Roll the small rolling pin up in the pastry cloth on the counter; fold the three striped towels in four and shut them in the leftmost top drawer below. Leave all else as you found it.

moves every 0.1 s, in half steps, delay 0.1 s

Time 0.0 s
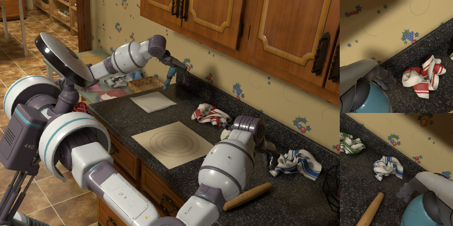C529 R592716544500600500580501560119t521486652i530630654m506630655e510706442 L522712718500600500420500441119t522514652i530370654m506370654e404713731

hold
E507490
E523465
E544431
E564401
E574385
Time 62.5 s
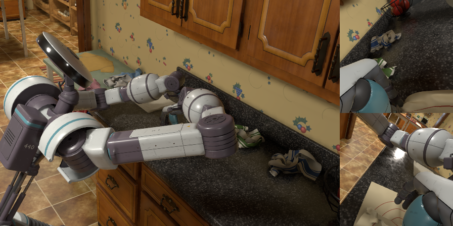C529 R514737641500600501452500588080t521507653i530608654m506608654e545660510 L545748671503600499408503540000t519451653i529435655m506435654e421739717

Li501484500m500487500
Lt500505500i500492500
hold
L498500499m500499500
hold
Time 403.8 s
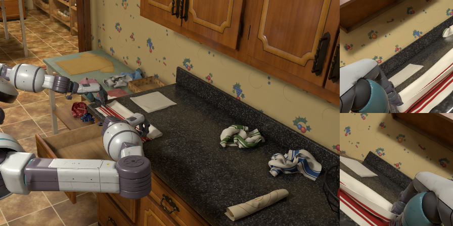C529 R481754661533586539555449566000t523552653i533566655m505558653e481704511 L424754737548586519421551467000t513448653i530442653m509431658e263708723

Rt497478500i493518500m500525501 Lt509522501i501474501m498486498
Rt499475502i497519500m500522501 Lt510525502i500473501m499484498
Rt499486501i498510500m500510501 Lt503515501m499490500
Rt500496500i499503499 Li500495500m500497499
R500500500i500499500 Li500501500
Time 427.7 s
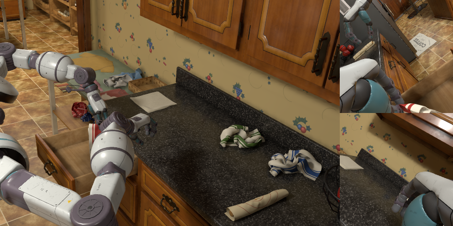C529 R486726606526591533556458571034t521530653i530585655m506585655e459699454 L431747668515599503440507579000t522453654i531434655m505439653e304689726

L475498534
L475498534
L475498536
L473498537
L471500538
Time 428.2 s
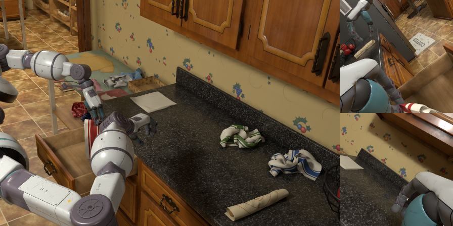C529 R486726606526591533556458571034t521530653i530585655m506585655e459699454 L425747677515599503440507579000t522453654i531434655m505439653e295692727

L470500540
L468500543
L465500547
L465500551
L463500553
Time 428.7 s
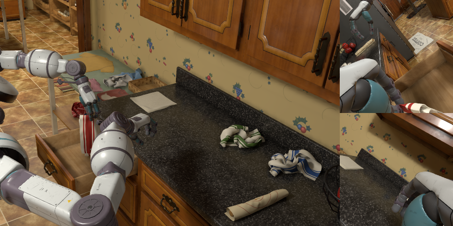C529 R486726606526591533556458571034t521530653i530585655m506585655e459699454 L418747686515599503440507579000t522453654i531434655m505439653e285694726

L462500551e458518496
L464502548
L467502545
L473500540
L477502530
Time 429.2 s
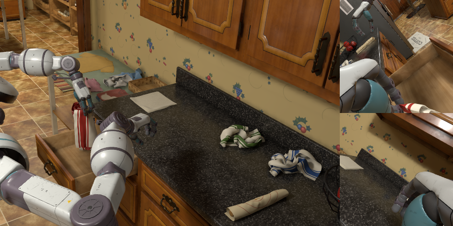C529 R486726606526591533556458571034t521530653i530585655m506585655e459700454 L408747699515599503440507579000t522453654i531434655m505439653e275698725

L484504521
L492504511
L496502505
hold
hold
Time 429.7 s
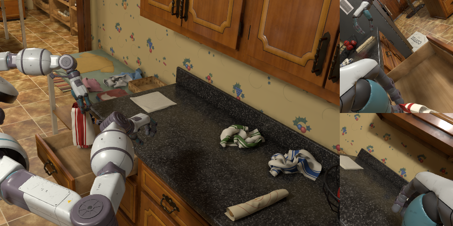C529 R486726606526591533556458571034t521530653i530585655m506585655e459700454 L404747705515599503440507579000t522453654i531434655m505439653e272699725

hold
L502522497
L506542492
L510554487
L512546484
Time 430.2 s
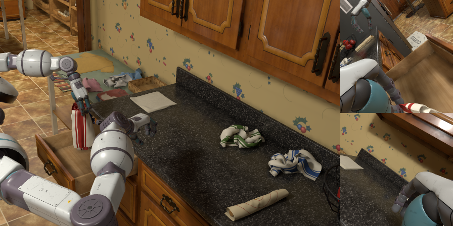C529 R486726606526591533556458571034t521530653i530585655m506585655e459700454 L404752705515599503440507579000t522453654i531434655m505439653e272700725

L518538476
L521530468e521508506
L526526465e525506506
L527524463e528504506
L527524463
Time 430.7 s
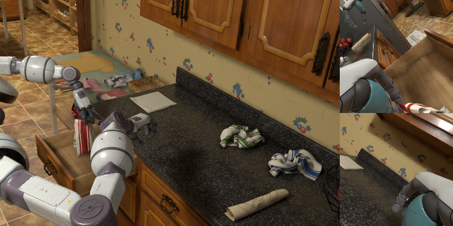C529 R486726606526591533556458571034t521530653i530585655m506585655e459700454 L409761698515599503440506579000t522453654i531434655m505439653e277702726

L525526464
L522528467
L522530471502500501500
L520532473
L520532473503500500500
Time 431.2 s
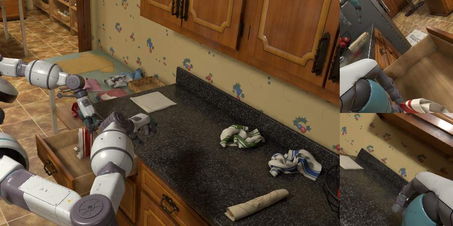C529 R486726606526591533556458571034t521530653i530585655m506585655e459699454 L415768690514599503440506579000t522453654i531434655m505439653e285702727

L519532474
L518530476503500500500
L518532476502500501500
L515532476
L515532476502500501500
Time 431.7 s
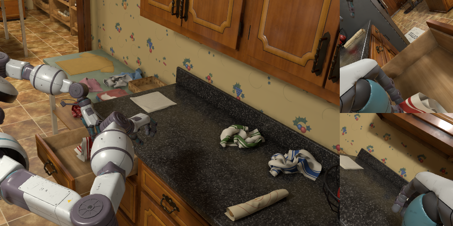C529 R486726606526591533556458571034t521530653i530585655m506585655e459699454 L420777683513599505439504579000t522453654i531434655m505439653e293702728

L514530478
L516530479e527510500
Re500502500 L514530481502500501500e527512500
L514528481
L514528481
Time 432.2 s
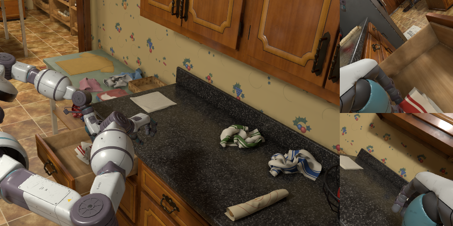C529 R486725606527590533556457571034t521530653i530585655m506585655e459699454 L424785678512599506439502579000t522453654i531434655m505439653e301703728

L513524482
L510528483502500501500
L512526484
L512524484
L511524486
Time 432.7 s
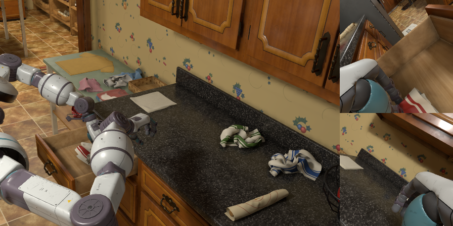C529 R486726606526591533556458571034t521530653i530585655m506585655e459699454 L428792673511599508439501579000t522453654i531434655m505439653e308705728

L511524486503500500500
L510524487
L510520487
L505512494
L501504498
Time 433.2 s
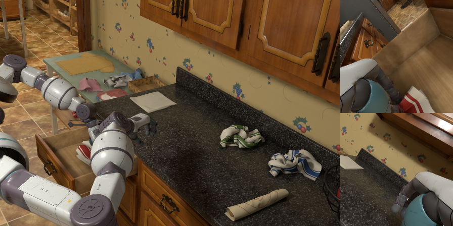C529 R486726606526591533556458571034t521530653i530585655m506585655e459699454 L430797670511599509439500579000t522453654i531434655m505439653e313706728

hold
hold
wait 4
Lt503474489i498516493m502503498
Lt501494496i499499498m501490500
Lt500512500i499485500m501484501
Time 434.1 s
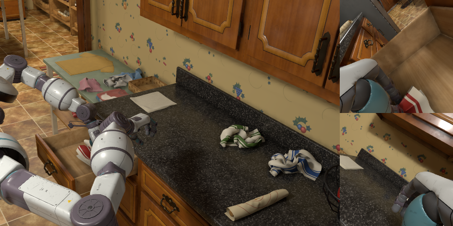C529 R486726606526591533556458571034t521530653i530585655m506585655e459699454 L430798669511599509439500579000t522453654i531434655m505439653e314706727

Lt500517500i499483500m500479501
Lt499518501i499482500m500482501
Lt499508500i500493500m500491500
Lt500502500m500498500
hold
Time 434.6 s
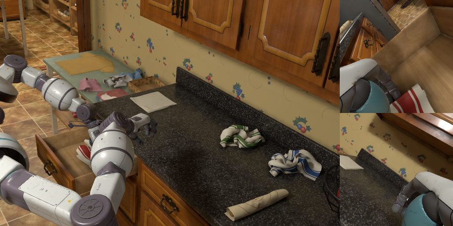C529 R486726606526591533556458571034t521530653i530585655m506585655e459699454 L430798669511599509439500579035t521469653i529414654m506414654e314706727

Li500501500
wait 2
L508502489
L518504476
L522504471
L520502473
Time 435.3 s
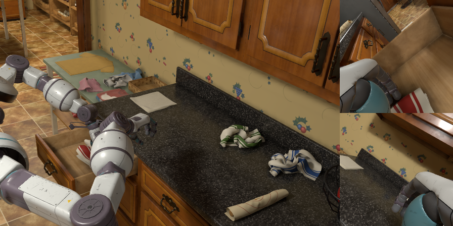C529 R486726606526591533556458571034t521530653i530585655m506585655e459699454 L433799666511599509439500579033t521469653i530416654m506415654e316705727

L514494481
L510484487500500500500
L505466494e501490498
L504452495e496486499
L502446497498498499500
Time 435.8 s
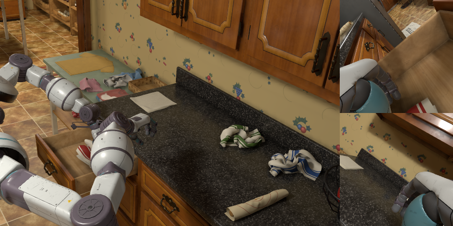C529 R486726606526591533556458571034t521530653i530585655m506585655e459699454 L436794662511599509439500579033t521469653i530416654m506415654e321703726

L501446496497496500500
L502446494496494499500
L502450494496492499500
L501454496493490500500
L501454496493492500500
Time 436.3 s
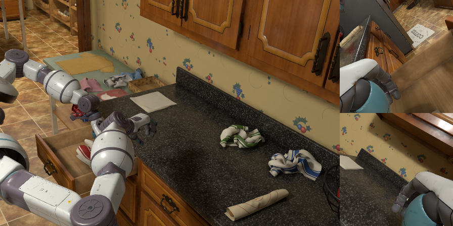C529 R486726606526591533556458571034t521530653i530585655m506585655e459700454 L436781661511599507435502576033t521469653i530416654m506415654e318697726

L499456494494492498500
L498458493496492499500
L496462495496492499500
L496464495496492499500e484492501
L498468496496494499500
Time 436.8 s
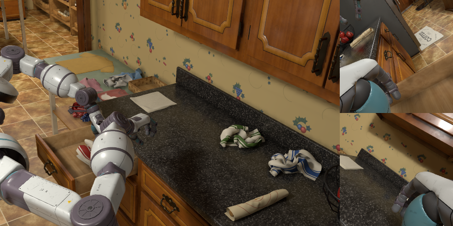C529 R486726606526591533556458571034t521530653i530585655m506585655e459700454 L435770659512599503430506571033t521469653i530416654m506415654e314692726

L498472496496496499500
hold
L500494500
L500500500
hold
L499502502
L500514507
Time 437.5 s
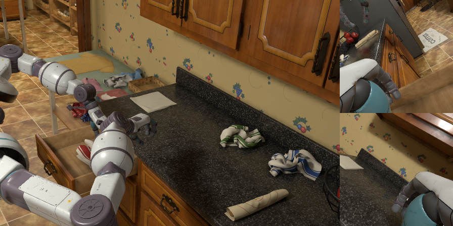C529 R486726606526591533556458571034t521530653i530585655m506585655e459699454 L435765659512599501428508569033t521469653i530416654m506415654e312691726

L499526514
L497538520
L496544522
L497550520501498498500
L498552519
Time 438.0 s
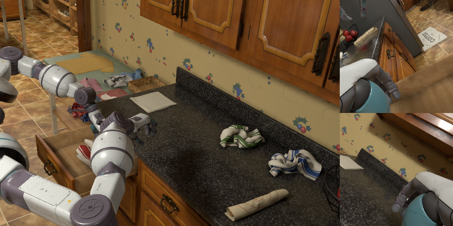C529 R486726606526591533556458571034t521530653i530585655m506585655e459699454 L435772662512599501428508569033t521469653i530416654m506415654e311695727

L498554516
L498556513
L497556508503500500500e506528502
L496554505
L498552503
